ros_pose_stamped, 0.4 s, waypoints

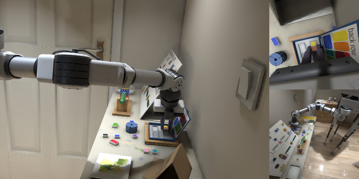R 800 -312 32, 26 21 -94, 74 -67 5, 18. Base. Camera 95 -898 464, 63 71 -31, 76 -64 9
pose: {position: {x: 0.8003, y: -0.3124, z: 0.0322}, orientation: {x: -0.899, y: -0.404, z: -0.163, w: 0.044}}
gripper: {position: 0.0179}
base: {forward: 0.0000, left: 0.0000, turn_left: 0.000}

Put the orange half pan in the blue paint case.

pose: {position: {x: 0.8003, y: -0.3124, z: 0.0312}, orientation: {x: -0.899, y: -0.404, z: -0.164, w: 0.044}}
gripper: {position: 0.0329}
base: {forward: -0.0002, left: -0.0001, turn_left: 0.000}
